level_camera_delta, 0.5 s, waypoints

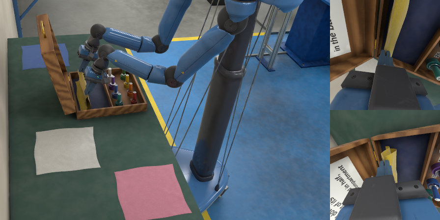R -307 1055 1529, -37 92 -12, 88 39 29, 3. L -246 1054 1346, -36 92 -12, 88 38 29, 2. Base. Camera 1162, 7 64 77, 99 -11 0

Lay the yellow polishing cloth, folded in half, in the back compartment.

R533535512503500491502 L533536513503500492498 B500500500
